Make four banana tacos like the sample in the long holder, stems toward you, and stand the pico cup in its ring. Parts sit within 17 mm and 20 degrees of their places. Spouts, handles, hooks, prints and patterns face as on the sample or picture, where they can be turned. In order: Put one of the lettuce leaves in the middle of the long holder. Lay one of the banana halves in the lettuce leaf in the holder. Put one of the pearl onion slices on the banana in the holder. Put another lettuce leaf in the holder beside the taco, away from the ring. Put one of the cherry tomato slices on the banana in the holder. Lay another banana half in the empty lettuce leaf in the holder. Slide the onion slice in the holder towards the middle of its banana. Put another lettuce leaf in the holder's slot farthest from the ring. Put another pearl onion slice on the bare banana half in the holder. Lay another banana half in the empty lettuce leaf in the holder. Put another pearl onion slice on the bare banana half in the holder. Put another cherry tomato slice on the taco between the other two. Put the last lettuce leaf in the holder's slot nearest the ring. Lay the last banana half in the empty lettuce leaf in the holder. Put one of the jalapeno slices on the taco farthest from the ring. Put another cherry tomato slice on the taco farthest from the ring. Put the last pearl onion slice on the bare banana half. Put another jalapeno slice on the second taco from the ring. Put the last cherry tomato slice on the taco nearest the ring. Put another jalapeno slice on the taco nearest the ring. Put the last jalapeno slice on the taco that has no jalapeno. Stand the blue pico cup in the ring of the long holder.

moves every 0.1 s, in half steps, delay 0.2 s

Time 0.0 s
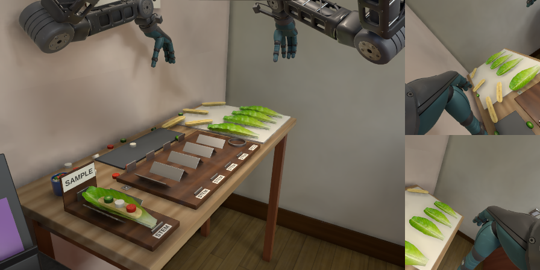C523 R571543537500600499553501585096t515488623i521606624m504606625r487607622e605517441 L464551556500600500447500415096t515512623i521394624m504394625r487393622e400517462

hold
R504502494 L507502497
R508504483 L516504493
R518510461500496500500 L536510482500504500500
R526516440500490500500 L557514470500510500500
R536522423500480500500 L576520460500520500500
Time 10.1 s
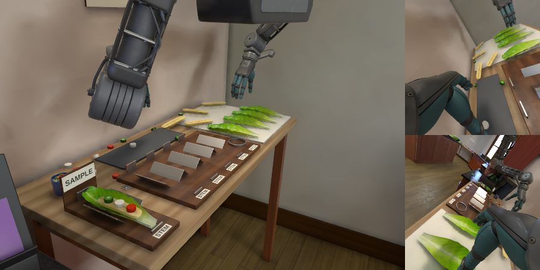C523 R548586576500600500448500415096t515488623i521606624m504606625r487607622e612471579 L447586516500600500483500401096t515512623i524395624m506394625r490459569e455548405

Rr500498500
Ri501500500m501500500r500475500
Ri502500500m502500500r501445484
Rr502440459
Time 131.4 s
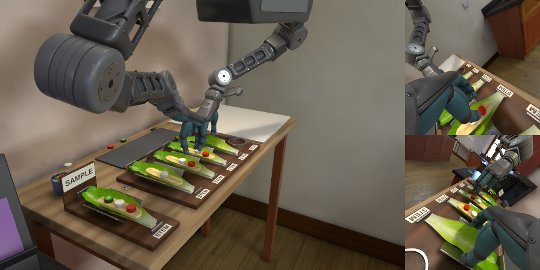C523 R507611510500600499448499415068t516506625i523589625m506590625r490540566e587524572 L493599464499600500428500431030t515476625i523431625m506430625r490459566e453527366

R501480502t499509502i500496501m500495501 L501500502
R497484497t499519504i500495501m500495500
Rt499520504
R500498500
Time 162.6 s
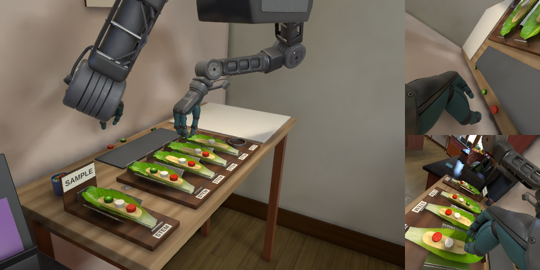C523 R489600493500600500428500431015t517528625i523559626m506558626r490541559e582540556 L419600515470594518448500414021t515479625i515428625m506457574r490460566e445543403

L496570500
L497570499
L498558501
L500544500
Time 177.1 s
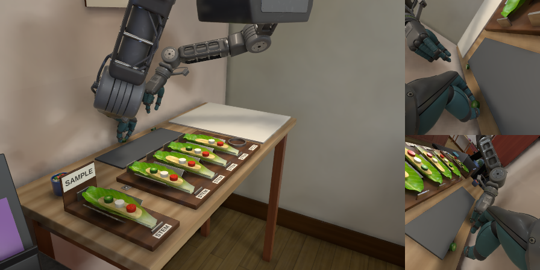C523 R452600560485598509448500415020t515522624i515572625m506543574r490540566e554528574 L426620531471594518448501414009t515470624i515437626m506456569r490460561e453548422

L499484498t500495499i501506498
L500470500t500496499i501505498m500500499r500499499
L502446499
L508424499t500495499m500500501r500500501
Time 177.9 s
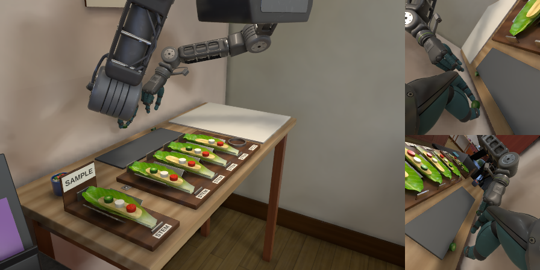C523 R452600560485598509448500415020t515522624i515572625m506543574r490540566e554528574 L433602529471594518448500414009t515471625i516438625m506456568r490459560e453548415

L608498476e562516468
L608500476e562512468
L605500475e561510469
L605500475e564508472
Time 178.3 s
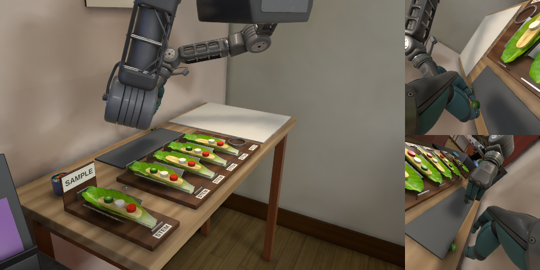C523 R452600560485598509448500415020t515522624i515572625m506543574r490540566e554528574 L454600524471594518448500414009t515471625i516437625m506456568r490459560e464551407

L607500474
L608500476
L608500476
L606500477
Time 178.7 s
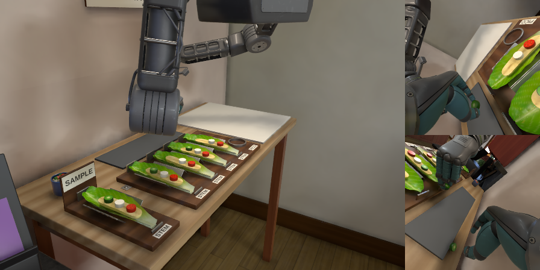C523 R452600560485598509448500415020t515522624i515572625m506543574r490540566e554528574 L476600519471594518448500414009t515471625i516437625m506456568r490459560e478552401

L599500476
L587500479
L563500485
L540500491
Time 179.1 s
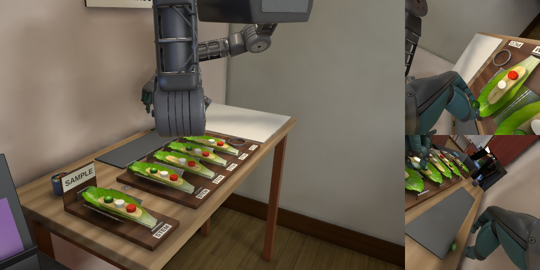C523 R452600560485598509448500415020t515522624i515572625m506543574r490540566e554528574 L497600514471594518448500414009t515471625i516437625m506456568r490459560e491551397

L518500496
hold
Lt501494498i500504499
hold
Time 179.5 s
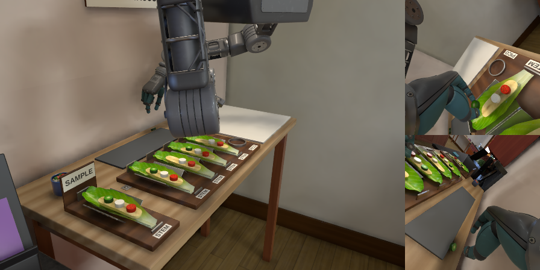C523 R452600560485598509448500415020t515522624i515572625m506543574r490540566e554528574 L502600513471594518448500414009t515471625i516437625m506456568r490459560e494550395

hold
R500514500 L498514501
R501530502 L500526500
R503554501 L499534498
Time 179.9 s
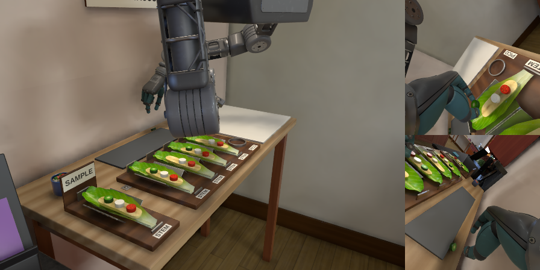C523 R452601560485598509448500415020t515522624i515572625m506543574r490540566e554528573 L502601513471594518448500415009t515470624i515437625m506456568r490459560e494550396

R503570501 L499534498
R502570499 L499532498
R498556501 L500526500t500497499i500504499
R498544501 L501516502t500499500i500501500e506500504
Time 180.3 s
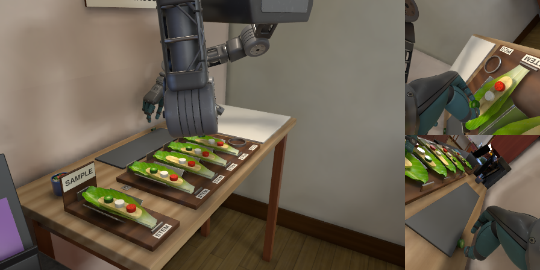C523 R452613560485599509448500415020t515522624i515572625m506543575r490540566e551532569 L502608512471594518448500414009t515470624i515437625m506456568r490459560e493550396

R501534502t500504500i500495500 Lt500501500i500499500
R500520500 L502502499t500503500i500497500
R500508500t500504500 Lt500505500i500495500
R498502501t500504500i500495500 Lt500508500i500492500m500500502r500501503
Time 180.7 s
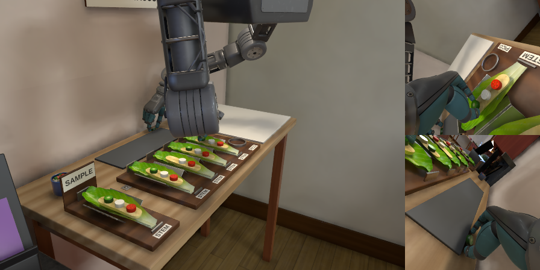C523 R453621560485598509448500415017t515525624i515569625m506543574r490540566e548534566 L502610513471594518448500414011t515472624i515435626m506456568r490459560e494550396

Ri500495500 Lt500505500i500494500r500501504
R500500500t500503500i500495500 L500496500m500499503r500501504
Rt500503500i500494500 L500490500m500500502r500500503
Rt500504500i500494500 L500484500m500500502
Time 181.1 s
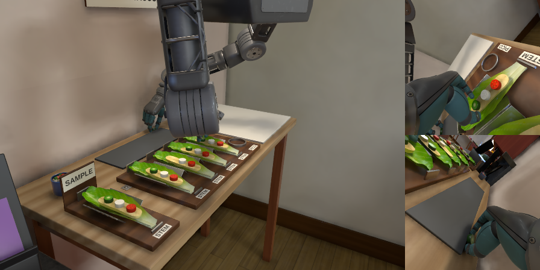C523 R452621560485598509448500415011t515528624i515564626m506543575r490540566e548535566 L502610513471594518448500414021t515478624i515428626m506456570r490460564e494550396

Rt500502500i500496499m500500499r500500499 L500478500m500500502
Rt501505499i501494498m500500497r500500497 L500466500m500500502r500500501
L500456500m500500502
Rt500509498i501492498m500500497r500500497 L501460502
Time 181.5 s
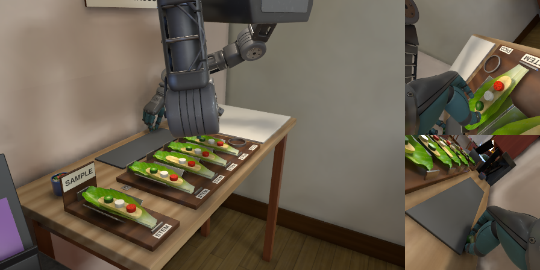C523 R452621560485598509448500415009t515528625i515562626m506544574r490540565e548535566 L502605513471594518448500414021t515478624i515428626m506456572r490460566e494550396

Rt501508498m500500497r500500497 L501472502m500500502
Rm500500497r500500497 L500486500
hold
Ri501493498m500500497r500501498
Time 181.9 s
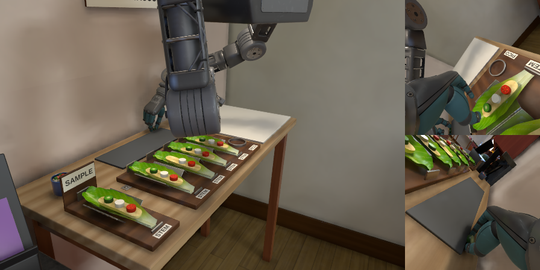C523 R452621560485598509448500415008t515529624i515561626m506544570r490540561e548535566 L502599513471594518448500415021t515478624i515428626m506456574r490460566e494550395

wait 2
Lt500504501i500495501m500500504
Lt500514502i502485502m499496521
Lt500525501i506474500m498475542
Lt501526499i506474498m497452546
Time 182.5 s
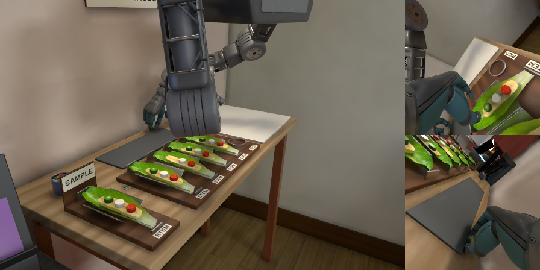C523 R452621560485598509448500415008t515529624i515561626m506544567r490541560e548535566 L502599513471594518448500415024t515480624i515425626m506456577r490460566e494550395

Lt500522497i506483497m501443529
Li504491498m502465510
Li502496499m503479500
hold
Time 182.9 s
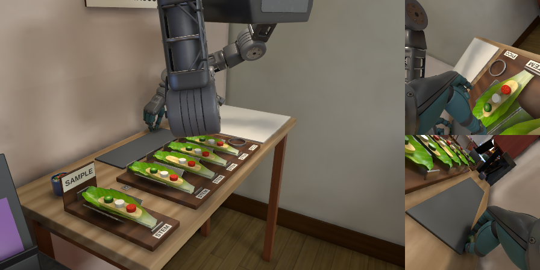C523 R452621560485598509448500415008t515529624i515561626m506544567r490541560e548535566 L502599513471594518448500415092t515509624i522397625m504406626r490460566e494550395

L500498500t500495501i500507501m500506499
R500496500 L500486500t500488501i500512501m500511499
R500490500 L500470500t500484501i500513501m500512500
R500480500 L497444499t500487500i500511499m500513500e488502503
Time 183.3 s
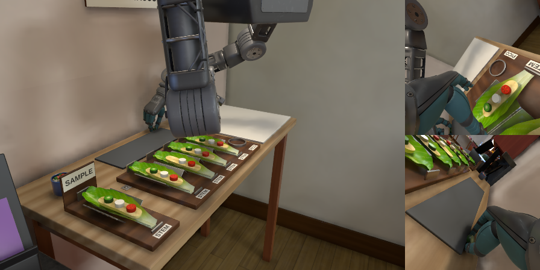C523 R452621560485598509448500415008t515529624i515561626m506544567r490541560e548534566 L502599513471594518448500414095t515510624i523399625m506400625r490460566e494550395

R500468500 L490424493t500498500i500501500m500502500e472504501
R502444499 L466424478500496500500t500494500i500504500m500505500r500500498e466500487
R503424492 L442440458497490499500t500499500i501500500m500498500r499500500e470492467
R511420466 L425466444497480497500t500499500i500502500r500500501
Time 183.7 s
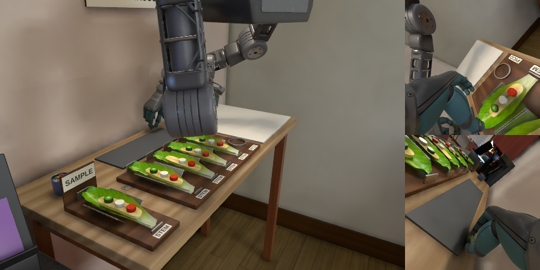C523 R452616560485598509448500415008t515529624i515561626m506544567r490541560e551533569 L501586512471594518448500414072t515497624i523409625m506411625r490460566e490550394

R520432436501502502500 L419488440498472495500m500499500r500500501
R528462411502504505500 L419500442497466493500
R533488398506504508500 L423500445497462493500
R533498391506506508500 L424500448497462493500
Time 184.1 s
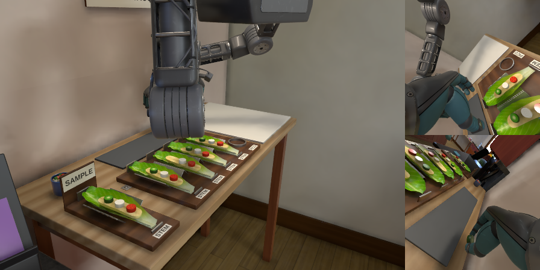C523 R455601551484598510447500415008t515529624i515561626m506544567r490541560e560530572 L485580500472595512462500407070t515495624i524411625m506411625r490460566e486546383

R533500391505506511500 L426500447497462493500e514476459
R531500392505506511500 L424500446499462492500e516476462
R534502393507506510500 L425502446499462494500e515476465
R533500391507506510500 L424500446499462494500e512476468
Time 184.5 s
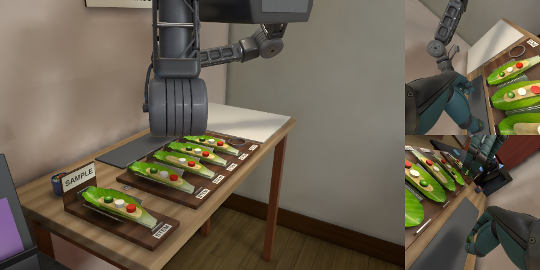C523 R461600529478596515443500418008t515529624i515561626m506544567r490541560e568535567 L469580489476597503488500401070t515496624i523411625m506411625r490460566e489541375

R534500393507506510500 L424500446501462493500e515478474
R534502395507506510500 L424500446501462493500e514480478
R534502393509506509500 L425500446501464493500e514484483
R531500392509506509500 L425500446501464493500
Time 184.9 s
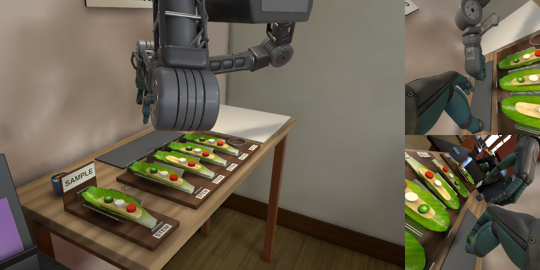C523 R468600507472594521440500420008t515529624i515561626m506544567r490541560e575543554 L454580478481598497516500401070t515496624i523411625m506411625r490460566e491536368

R530500395509504509500 L425502446501462493500
R530502401506504508500 L425504446504462494500
R527500413505504506500 L426506447504462494500
R520500436 L427512449504462494500
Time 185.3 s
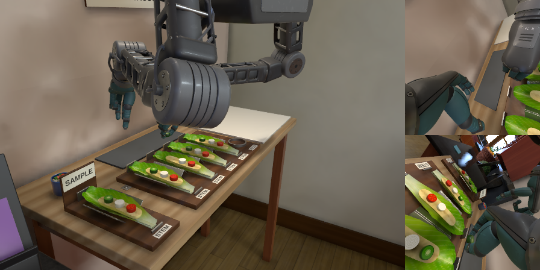C523 R474600485467590527437500422008t515529624i515561626m506544567r490541560e581549536 L438580466488599494541500409070t515496624i523411625m506411625r490460566e494534366

R512500462 L430518450504462494500
R504502485 L432524451504462494500
L434532450505462496500
R500500500 L435540452505464496500
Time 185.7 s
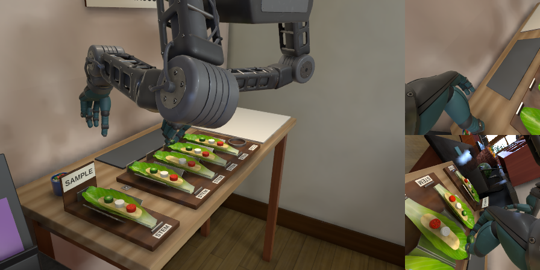C523 R478600473465589529436500423008t515529624i515561626m506544567r490541560e583550528 L424583456495600496564500423070t515496624i523411625m506411625r490460566e496535368

L435548452505466496500
L438554455505472496500
L445556459504480498500
L459544468
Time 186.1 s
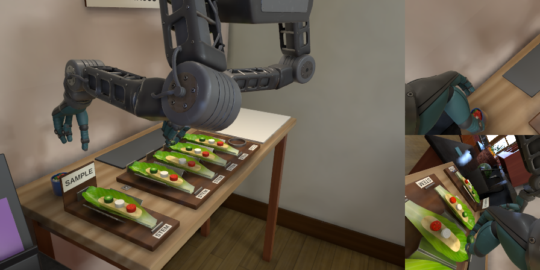C523 R478600473465589529436500423008t515529624i515561626m506544567r490541560e583550528 L410592446500600499582499442070t515496624i523411625m506411625r490460566e497538372

L474528481501496502500
L487512490
hold
hold
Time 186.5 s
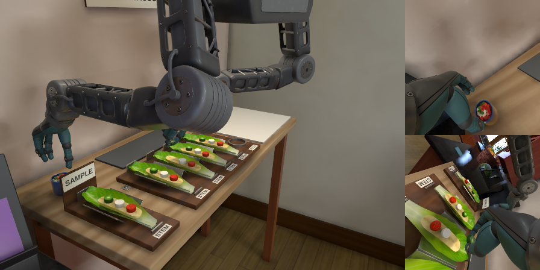C523 R478600473465589529436500423008t515529624i515561626m506544567r490541560e583550528 L402600440500600500585500448070t515496624i523411625m506411625r490460566e494539373

hold
hold
R502508499 L503510501
R504518500 L503522503
R505530502 L503538503
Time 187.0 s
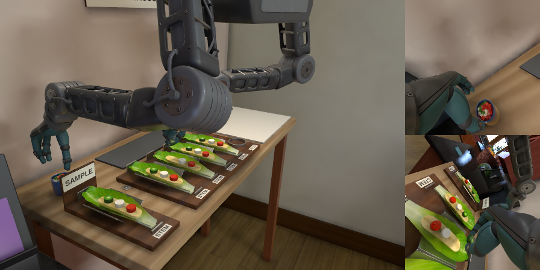C523 R478601473465589529436500423008t515529624i515561626m506544567r490541560e583550528 L402601440500600500585500448070t515496624i523411625m506411625r490460566e494539373

R505536502 L504548505
R503534501 L503550503
R503530501 L503544501
R500524500 L502534499
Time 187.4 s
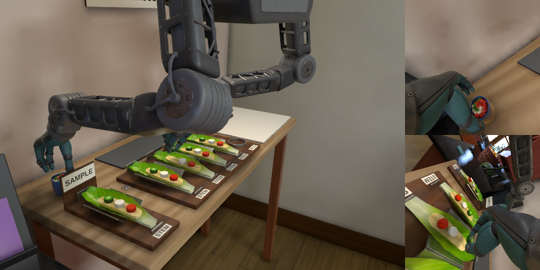C523 R479607473465589529436500423008t515529624i515561626m506544567r490541560e584550528 L403610441500600500585500448070t515496624i523411625m506411625r490460566e495541376

R500518500t500506499i501495499 L500526500t500494500i500506500m500506500
R500512500t500502500i500498500 L500514500t500488500i500512500m500512500
R500506500t500499500i500501500 L500506500t500488500i500512500m500512500
Rt500497500i499503500 Lt500499500i500502500m500503500
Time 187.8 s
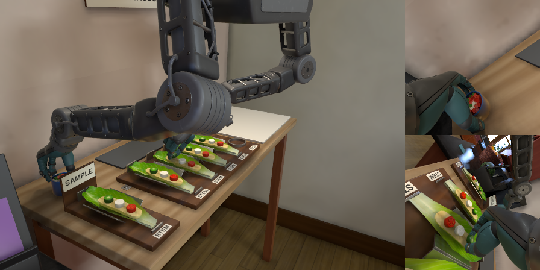C523 R479611473466589529436500423009t515529625i515562626m506544567r490541560e584550527 L403615441500600500585500448060t515491624i523416625m506416625r490460566e494542377

Rt500495499i499505499 Lt500497500i500499500m500499500r500500499
Rt501491499i500511499m500500502r500499503 Lt501496500i500500499r500500497
Rt500494500i500508500m500500505r500499505 Lt501494500i500503500m500502500
R500494500t500498500i500505500m500500505r500499505 Li500504500m500503500r500500497
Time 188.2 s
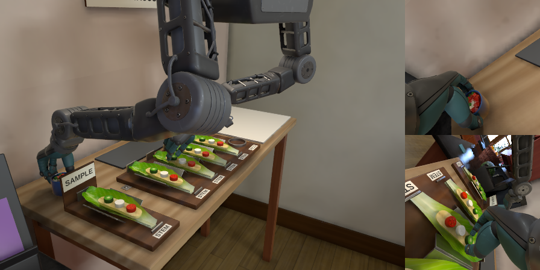C523 R479611473465589529436500423016t515524624i515567625m506544567r490541560e584550527 L403615441500600500585500448053t515487625i524419625m506419625r490460565e494542377

R500488500m500500505 Lt500495499i500505500m500504499r500500497
R501480502m500500502r500500502
R502470505t500495500i500505500m500500502 Lt500494499r500499497
R509452520t500482500i500517500 Lm500502500
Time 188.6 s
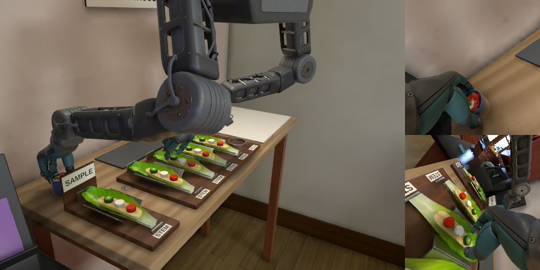C523 R479609473465589529436500423021t515522624i515572625m507543573r490540565e584550528 L403615441500600500585500448051t515487624i524420625m506421625r490460561e494542377

R518438540t500473500i500526500
R530444568496502495500t500478500 L501496502
R540458590494502492500 L501490502
R544466599491504489500 L498480501
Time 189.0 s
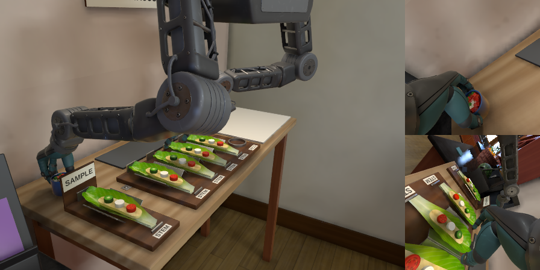C523 R483598481466590528436500423057t515498625i515596626m507544574r490540566e588547536 L403615441500600500585500448051t515487624i524420625m506421625r490459559e494542377

R545468601490504487500 L498466501
R544470599489504485500 L499440498
R543472601489504485500 L500414500
R542472600487504486500 L503396501
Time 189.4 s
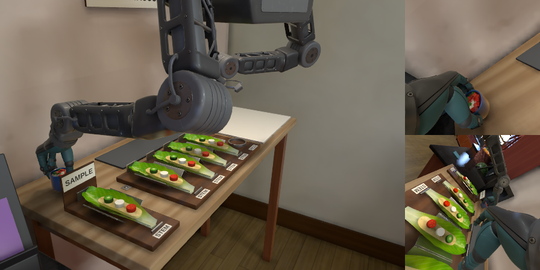C523 R492591502475594522434500425062t515494624i515599625m507544574r490540566e596535555 L403608441500600500585500448051t515487624i524420625m506421625r490459559e495541375

R542470600487504486500 L510392507
R545470601487504486500 L537410523499502498500
R545472601488504488500 L564436540499504498500
R546474600487504486500 L587466553500510500500
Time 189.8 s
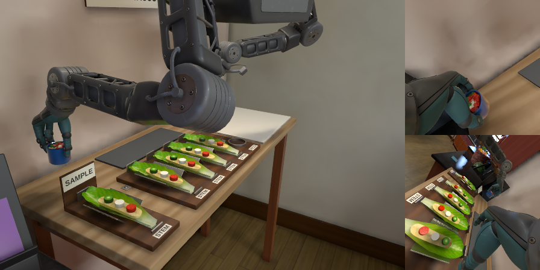C523 R502585522485598514432500427062t515494624i515599625m507544574r490540566e602514572 L406587443500600500585500447051t515487624i524420625m506421625r490459559e496538371

R545472601487506486500 L594488559500516500500
R542472600487506486500 L596498558500522500500
R543472597488504488500 L597500560500524500500
R541474591489504490500 L598500559500526500500
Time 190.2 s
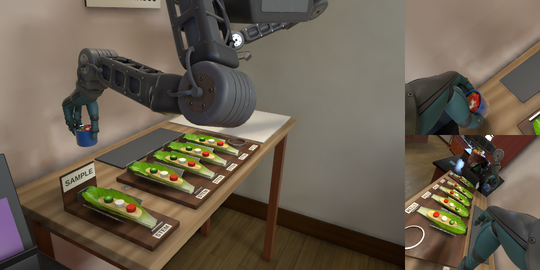C523 R512579543494600506429500429062t515494624i515599625m507544574r490540566e607491580 L425583454500600500579500439051t515487624i524420625m506421625r490459559e506536372

R537476582492502492500 L599500561501526497500
R527482560496502495500 L597500560501526497500
R516488537 L597498560500526500500
R507494516 L597498560500526500500e496500495
